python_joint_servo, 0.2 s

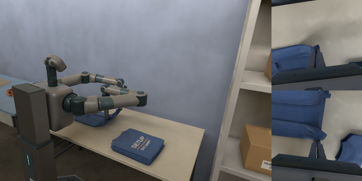R joints 92 42 -89 137 -87 92 89, 419 -172 926, 0 -2 -100, 9 -100 2, 4. L joints 96 -6 -98 64 -81 83 -106, 647 -151 925, 0 -3 -100, 9 -100 3, 7. Torso joints 655. Base. Camera -666 -1124 1664, 81 49 -32, 53 -84 5
right.servo_j([1.606, 0.734, -1.553, 2.387, -1.524, 1.604, 1.562])
right.gripper.move(0.004)
left.servo_j([1.674, -0.107, -1.702, 1.111, -1.410, 1.456, -1.848])
left.gripper.move(0.007)
torso.move(0.655)
base.move(0.000, 0.000, 0.000)

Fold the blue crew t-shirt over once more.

right.servo_j([1.681, 0.597, -1.526, 2.352, -1.423, 1.660, 1.662])
right.gripper.move(0.003)
left.servo_j([1.715, 0.017, -1.660, 1.262, -1.387, 1.447, -1.819])
left.gripper.move(0.004)
